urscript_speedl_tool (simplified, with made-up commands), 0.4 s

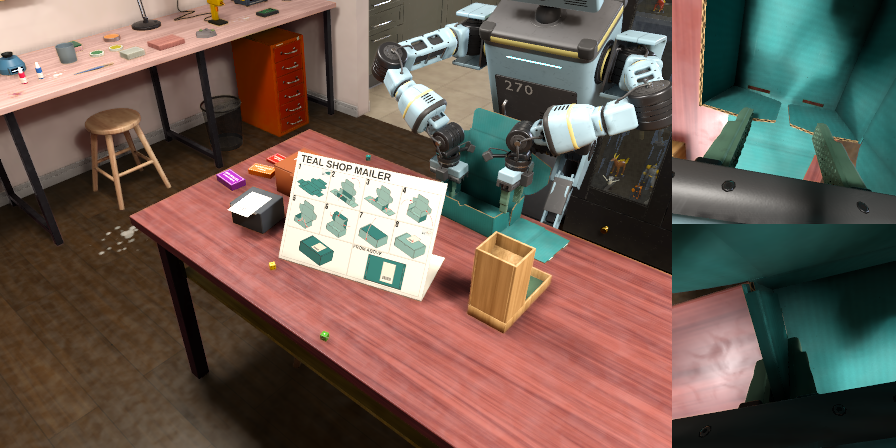R 324 982 1538, 11 99 11, 69 1 -72, 10. L 465 917 1368, -1 100 -1, 71 2 71, 61. Base. Camera 1006, -2 58 82, 100 3 0

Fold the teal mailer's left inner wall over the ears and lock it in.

right: speedl(in_tool([0.017, -0.010, -0.014, 0.15, 0.74, -0.02]), a=5)
right: rq_move(201)
left: speedl(in_tool([0.000, 0.000, 0.000, 0.00, 0.00, 0.00]), a=5)
left: rq_move(112)
set_base([0.000, 0.000, 0.000])
